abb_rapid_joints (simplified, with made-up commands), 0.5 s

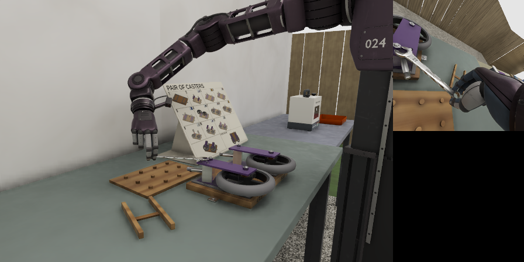R joints 68 78 -107 68 150 -54 -107, 388 -435 97, 2 3 -100, 43 90 3, 12, tips 13 26 104, 20 51 105, 5 51 105, -8 36 47, -18 36 43. Torso joints 777. Base. Camera 738 164 307, -63 -75 -21, -76 64 1
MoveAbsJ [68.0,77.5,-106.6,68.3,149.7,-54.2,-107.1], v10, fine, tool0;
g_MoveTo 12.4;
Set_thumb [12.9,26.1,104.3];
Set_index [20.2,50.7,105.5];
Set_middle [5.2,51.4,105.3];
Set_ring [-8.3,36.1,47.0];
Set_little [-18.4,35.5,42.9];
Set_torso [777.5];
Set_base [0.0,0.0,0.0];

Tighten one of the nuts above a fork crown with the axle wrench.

MoveAbsJ [70.7,71.8,-108.0,65.1,147.4,-59.6,-110.2], v80, fine, tool0;
g_MoveTo 0.4;
Set_thumb [13.5,43.0,98.4];
Set_index [18.5,41.5,102.3];
Set_middle [4.8,43.0,101.9];
Set_ring [-8.5,35.4,46.6];
Set_little [-18.1,35.6,42.9];
Set_base [-0.2,0.0,0.0];
